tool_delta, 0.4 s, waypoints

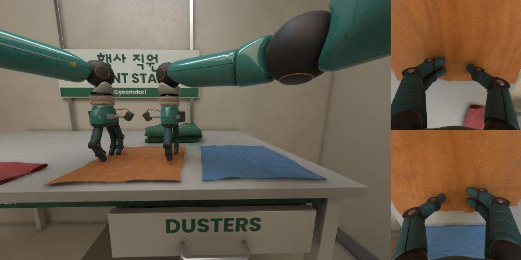R -78 135 401, 0 100 1, -1 -1 100, 38, tips 0 -28 146, 12 27 147, -12 27 147. L -269 133 391, 0 100 2, 0 2 -100, 39, tips 0 28 145, 12 -28 147, -12 -27 146. Base. Head 0 9. Camera 957, 0 15 99, 100 0 0

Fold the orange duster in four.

R500500505500500500501t500500500i500500500m500500500 L500500506500500500501t500500500i500500500m500499500 B500500500 E499500
